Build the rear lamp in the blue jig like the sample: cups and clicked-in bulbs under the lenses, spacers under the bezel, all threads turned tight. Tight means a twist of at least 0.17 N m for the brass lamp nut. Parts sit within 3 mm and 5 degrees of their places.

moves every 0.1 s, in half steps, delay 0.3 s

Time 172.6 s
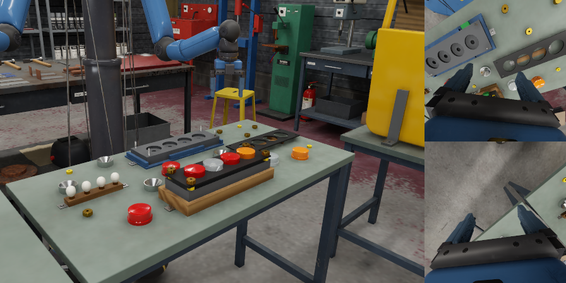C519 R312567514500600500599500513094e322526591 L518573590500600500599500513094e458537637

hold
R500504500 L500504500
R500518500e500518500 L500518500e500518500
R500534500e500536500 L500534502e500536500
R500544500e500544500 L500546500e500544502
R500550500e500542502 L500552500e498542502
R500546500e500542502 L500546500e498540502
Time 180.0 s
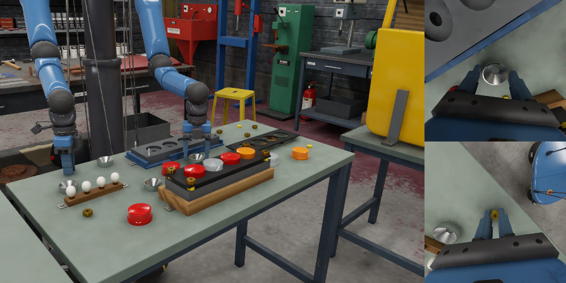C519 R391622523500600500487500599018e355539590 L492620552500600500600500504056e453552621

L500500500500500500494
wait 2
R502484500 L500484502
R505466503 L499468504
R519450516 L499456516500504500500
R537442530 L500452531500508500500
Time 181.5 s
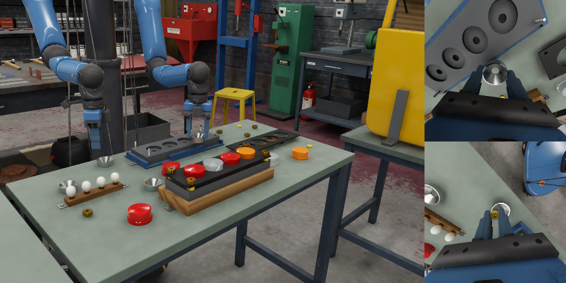C519 R412605539500600500487500599018e361543600 L492606570500600500600500493052e448557634

R567486552 L502496562500508500500
R566486550 L502496560500508500500
R551490539 L502496551502510500500
R534494525 L500498539502510500500
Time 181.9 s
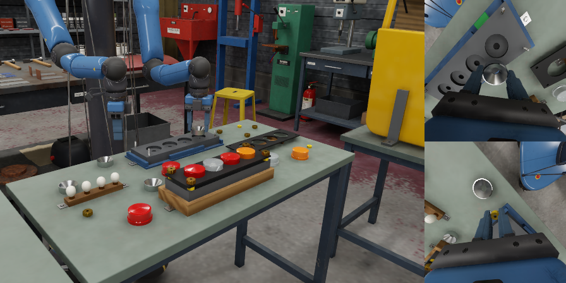C519 R428601550500600500487500599018e368542604 L493604583500600499599500485052e444559644

R516498511 L500500520
hold
hold
hold
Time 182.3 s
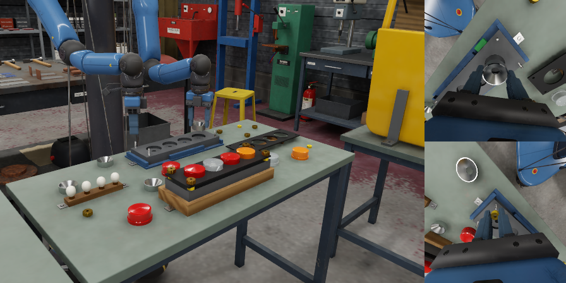C519 R438599558500600500487500599018e374539606 L493603594499600500598501478052e440560650

hold
hold
hold
R500512500 L498512500
R500526500 L496524497
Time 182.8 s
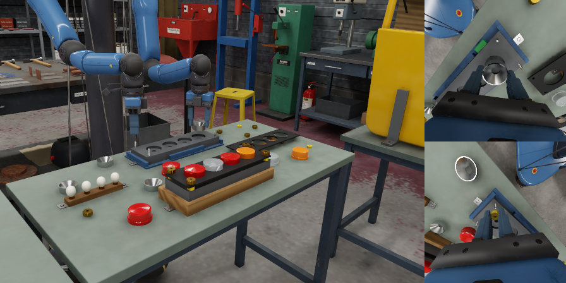C519 R438599558500600500487500599018e374539606 L493603594500600500598500478052e439560650

R500530500 L498530498
R500528500 L500528500
R500520500 L500520502
R500512500 L500514500
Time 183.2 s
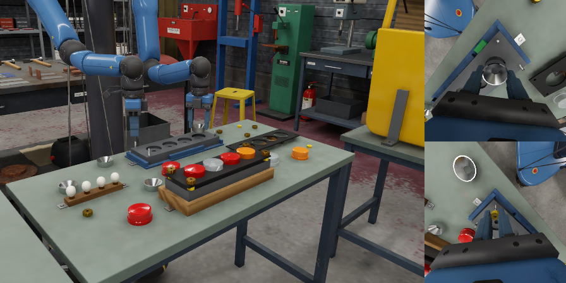C519 R438602558500600500487500599018e374539606 L493606593499600500598501478052e439560651

R500508500 L500514500
R500506500 L500514500
L500510500
hold
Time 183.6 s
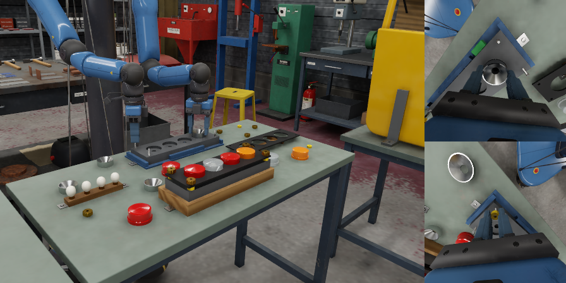C519 R438607558500600500487500599018e375539606 L493611593499600500598501478052e438560651

hold
R500516500
R500532500
R500526500
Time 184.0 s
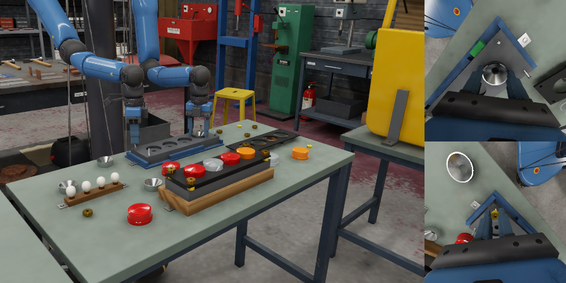C519 R438608558500600500487500599018e375539606 L493613593500600500598500478052e438560651

R500512500500500500510 L500500500500500500511
R500506502500500500508
hold
hold
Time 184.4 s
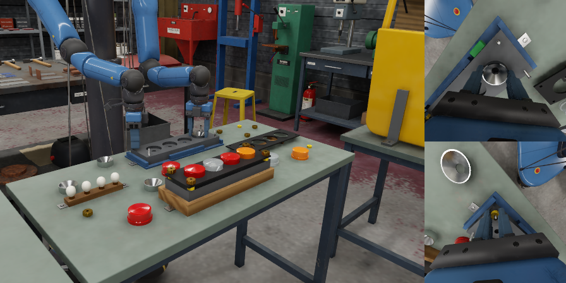C519 R438612558500600500487500599018e376538605 L493613593500600500598500478052e438560651

R500496500 L500498500
R498484500 L500492500
R496468497 L500486500
R480460486 L500484502
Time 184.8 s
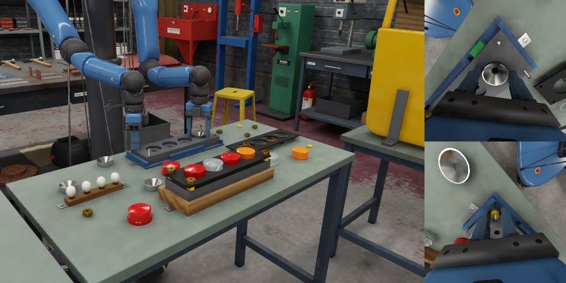C519 R438613558500600500487500599026e376538605 L493613593500600500598500478063e438560651

R462460474500500500540 L498482502
R446486463500500500540 L498482500
R436514453500500500540 L500484500
R434528452500500500540 L500482498
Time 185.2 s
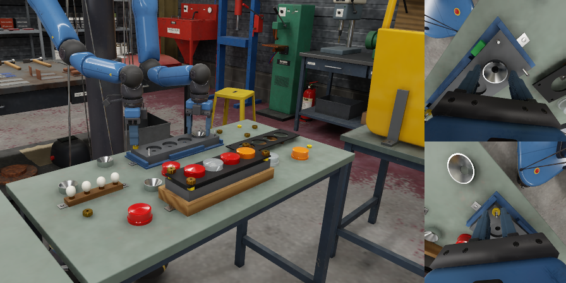C519 R436607556500600500487500599026e374539605 L493611593500600500598500478063e438560651

R438528453500500500540 L500482498
R452522464500500502533 L500484500
R468516477 L500486502
R484508491 L500492502
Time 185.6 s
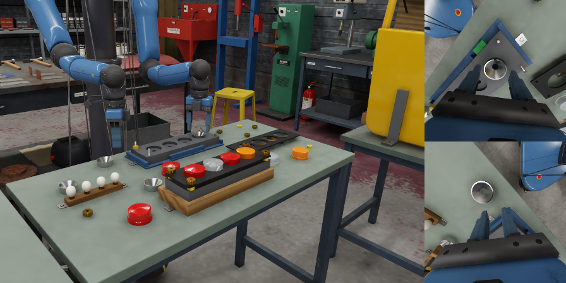C519 R423608547501600500487500599037e366542603 L493607593500600500598500478063e439560651

hold
hold
R502500500
hold
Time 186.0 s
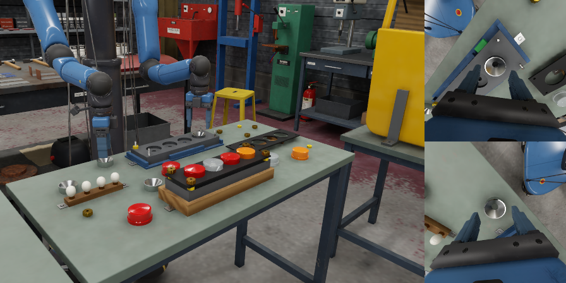C519 R415612541500600500487500599070e363543601 L493604593500600500598500478063e439560651

hold
hold
R498512498
R498526498
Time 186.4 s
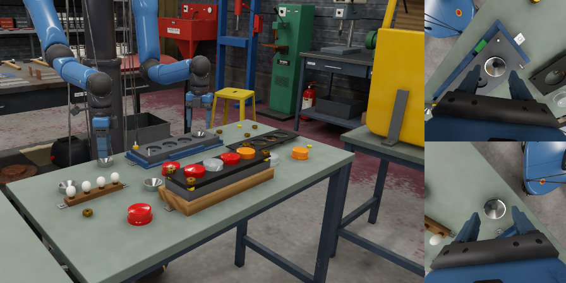C519 R415612541500600500487500599070e363543601 L493604593500600500598500478063e439560651

R500530498
R500526498
R500516500
R500508500500500500477
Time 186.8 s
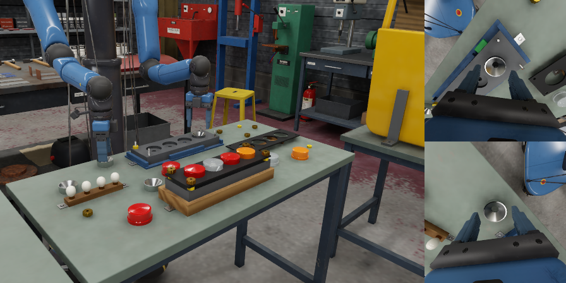C519 R415616541500600500487500599070e364542600 L493604593500600500598500478063e439560651

R500504500
R500502500
hold
hold
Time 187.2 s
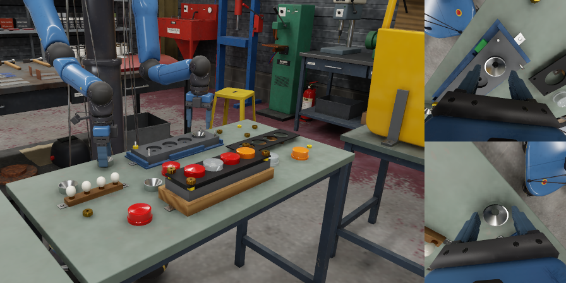C519 R415619541500600500487500599069e365541599 L493604593500600500598500478063e439560651

hold
R500500502500500500493
R500500502500500500504
R500500500
hold
R500498500
R500484502
R499468504
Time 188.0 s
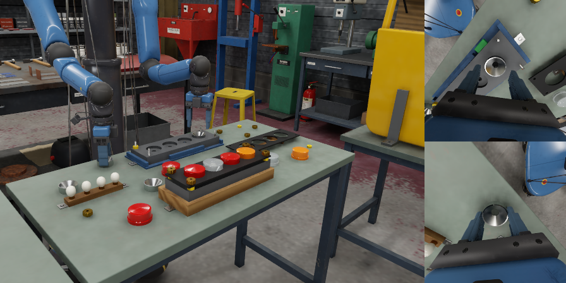C519 R415620541500600500487500599052e365541599 L492604593500600500598500478063e439560651

R494452519500502500500
R491440537500506500500
R486442552500508500500
R485452556500510500500
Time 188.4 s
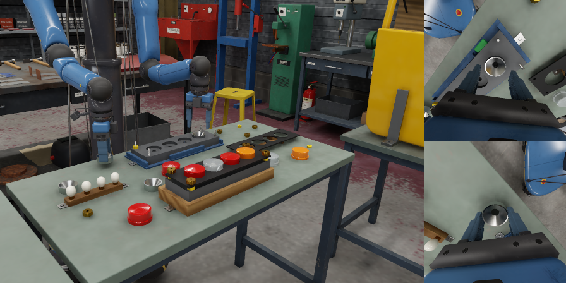C519 R415615541500600500487500599052e364542600 L493604593500600500598500478063e439560651

R486466548502510500500
R491478535502508500500
R496488518
hold
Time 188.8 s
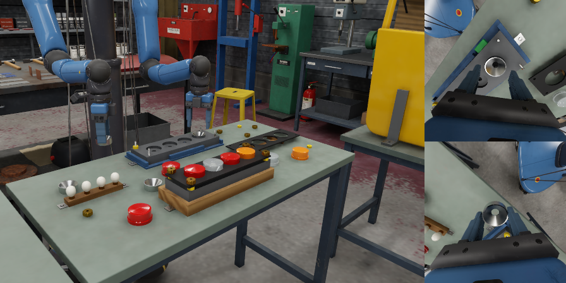C519 R412603552500600499494501600052e358549610 L492604593500600500598500478063e439560651

R500500500
hold
hold
B503501503
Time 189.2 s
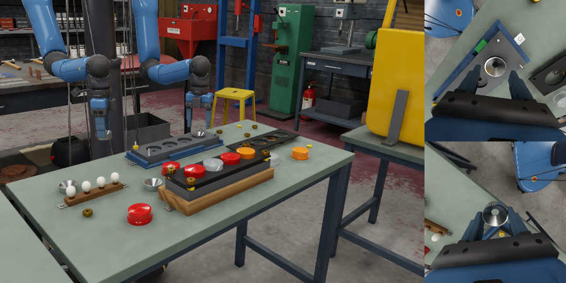C519 R411601556500600500497500600052e356551613 L493604593500600500598500478063e439560651

B507503508
B513506514
B518509519
B522511523
B526512527
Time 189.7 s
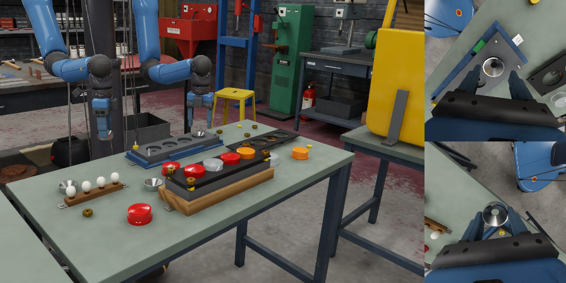C519 R414601555500600500495500600052e357551611 L494604594500600500598500480063e440560650

B529514531
B532516535
B533517537
B535517538
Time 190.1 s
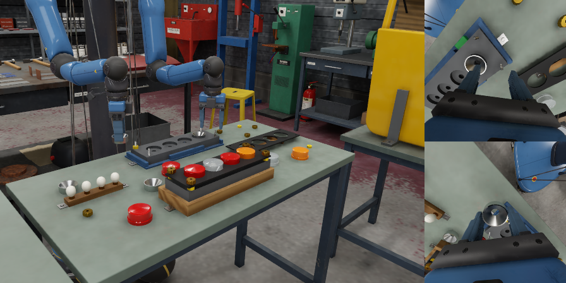C519 R429601548500600500487500599052e367551601 L507604593500600500599500488063e447560646

B536517539
B536518540
B535517539
B533516536
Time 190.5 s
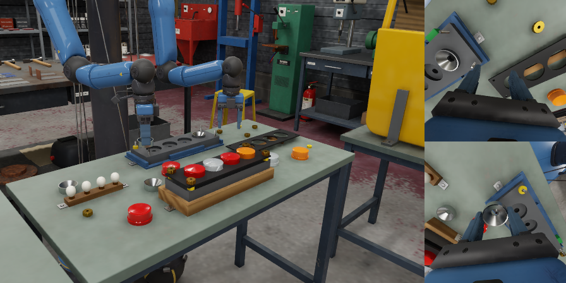C519 R453601541500600500476500597052e384551587 L524604594500600500600500499063e458560640

L500498502 B531515533
B528514531
B524512527
B520510523
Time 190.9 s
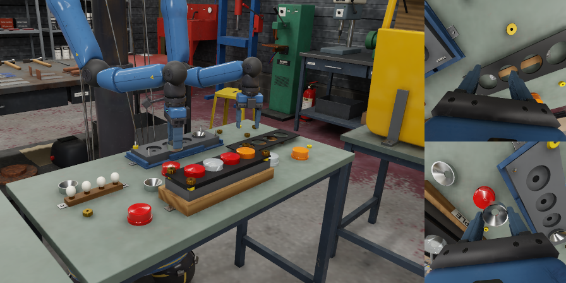C519 R475601536500600500466500594052e404551573 L540605597500600500600500510063e471560635

B517508518
B512505513
B506503507
hold
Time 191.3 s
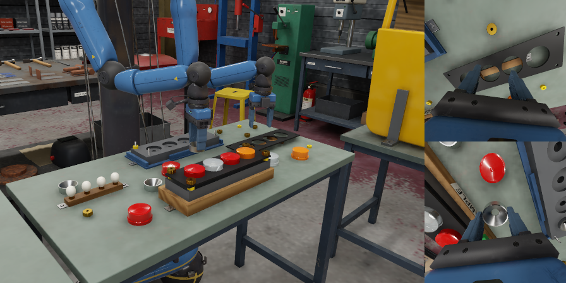C519 R494601535500600500457500590052e419551566 L554604601499600500598501519063e481560633

hold
hold
hold
hold
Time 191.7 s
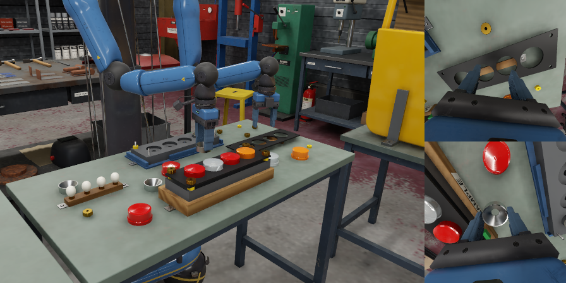C519 R498601535500600500455500590052e424551563 L556604602499600500598500521063e484560632

hold
hold
hold
hold
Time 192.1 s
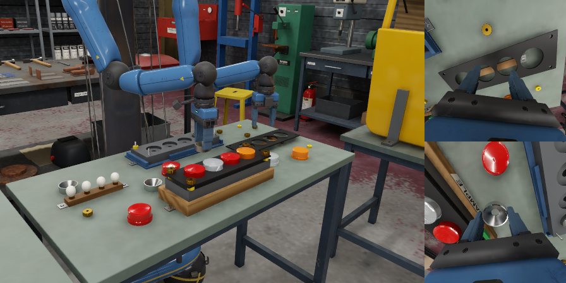C519 R498601535500600500455500590052e424551564 L556604602500600500598500521063e484560632

R489498512500506500500 L515500499500508500500
R476496526500512500500 L534502494500516500469
R460498545500514500500 L559504489500518500500
R449498559500514500500 L578506487500518500500
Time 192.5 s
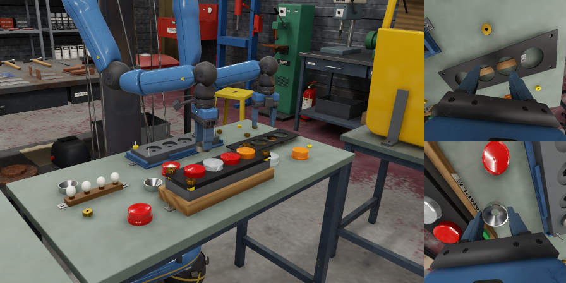C519 R497601535500600500456500590052e424551563 L556604602500600500598500520063e484560632

R444498566500514500500 L584508486500518500500
R442500568502514500500 L586510487500518498500
R442504568502514502500 L586512487500518498500
R442506566502514502500 L584514486498518500500
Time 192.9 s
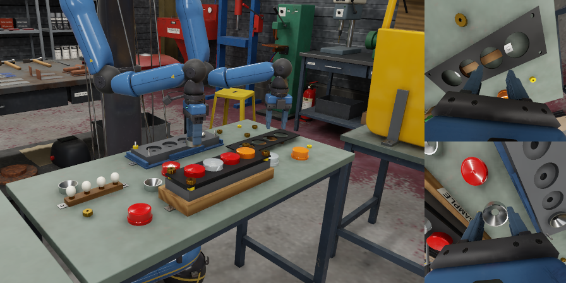C519 R488600546501600500466501594052e415556569 L571606600499600500600501506044e495559628

R442508564500512500500 L584516486498516500500
R445510562500512500500 L580518487500516498500
R458510549502514500500 L561514490500518498500
R473506531502514500500 L540510492500518498500
